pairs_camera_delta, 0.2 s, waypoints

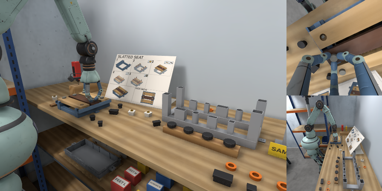R -263 17 900, 1 96 30, 8 -30 95, 18, tips 0 -18 145, 14 8 145, -14 8 145. Base. Camera 354, -2 -95 -30

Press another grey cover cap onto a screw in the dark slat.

position x=+0 y=+1 z=+0 grip=-15 thumb thumb_x=+0 thumb_y=+4 thumb_z=-1 index index_x=-6 index_y=-3 index_z=-2 middle middle_x=+5 middle_y=-2 middle_z=-2 | base forward=+0 left=+0 turn_left=+0.0
